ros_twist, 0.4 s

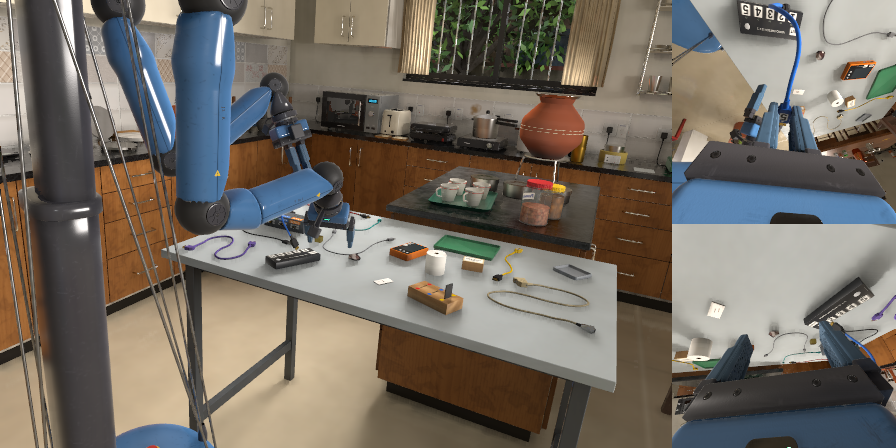R 475 -119 121, 43 36 -83, -63 78 1, 94. L 470 5 280, 18 -36 -91, 97 -10 23, 19. Base. Camera -367 -1056 556, 64 70 -30, 75 -66 6

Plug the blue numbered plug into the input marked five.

right_twist: {linear: {x: 0.000, y: 0.001, z: 0.000}, angular: {x: 0.00, y: 0.00, z: 0.00}}
right_gripper: {position: 0.094}
left_twist: {linear: {x: 0.000, y: 0.001, z: 0.000}, angular: {x: 0.00, y: 0.00, z: 0.00}}
left_gripper: {position: 0.000}
cmd_vel: {linear: {x: -0.054, y: 0.187}, angular: {z: 0.013}}
